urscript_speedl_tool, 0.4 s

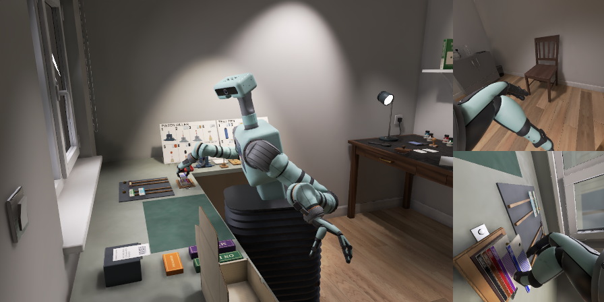R -265 598 1851, -14 88 45, -95 0 -30, 20, tips 12 16 104, 13 60 105, 5 37 53. L 285 533 865, -18 82 -54, -94 2 34, 81, tips 13 10 103, 18 -89 104, 3 -90 105. Base. Camera 649, -1 24 97, 100 2 0

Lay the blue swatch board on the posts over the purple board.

speedl(in_tool([0.006, 0.003, 0.011, 0.01, 0.00, 0.02]), a=5) # right
rq_move(242) # right
set_thumb([0.000, 0.000, 0.000]) # right
set_index([0.000, 0.000, 0.000]) # right
set_middle([0.000, 0.000, 0.000]) # right
speedl(in_tool([0.000, 0.000, 0.000, 0.00, 0.00, 0.00]), a=5) # left
rq_move(0) # left
set_thumb([0.000, 0.000, 0.000]) # left
set_index([0.000, 0.000, 0.000]) # left
set_middle([0.000, 0.000, 0.000]) # left
set_base([0.000, 0.000, 0.000])
